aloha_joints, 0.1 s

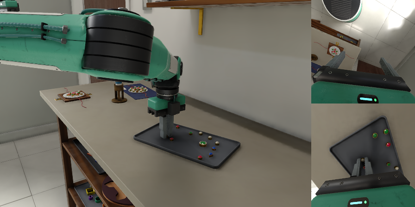R joints 89 73 -104 103 -94 75 -46, 527 -461 819, -1 0 -100, 97 -22 -1, 11. L joints 151 72 -129 119 114 -100 43, 427 390 1112, 0 0 -100, 0 100 0, 110. Torso joints 574. Base. Camera -57 -948 1174, 70 64 -32, 67 -74 0
[2.640, 1.260, -2.245, 2.084, 1.996, -1.746, 0.758, 1.00, 1.548, 1.266, -1.820, 1.791, -1.635, 1.311, -0.810, 0.10, 0.574, 0.000, 0.000, 0.000]

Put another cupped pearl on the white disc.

[2.641, 1.260, -2.245, 2.085, 1.996, -1.746, 0.758, 1.00, 1.559, 1.271, -1.812, 1.796, -1.628, 1.328, -0.813, 0.08, 0.574, 0.000, 0.000, 0.000]
